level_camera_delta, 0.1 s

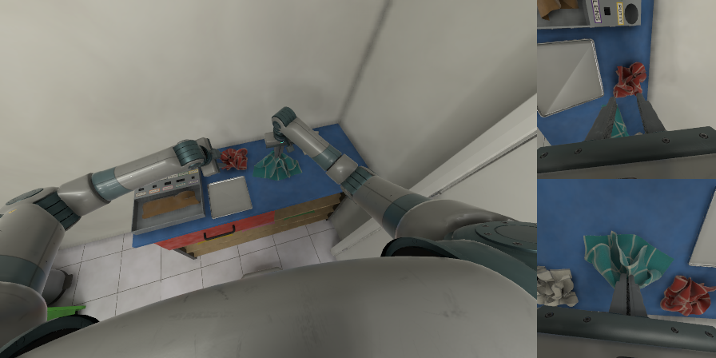R 45 715 577, -4 98 18, -98 -1 -20, 3. L -202 648 497, 11 82 56, -33 -50 80, 42. Base. Head -12 58. Camera 1610, 0 85 53, 100 0 0

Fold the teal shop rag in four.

R503469498510500502502 L512501504497507481500 B500500500
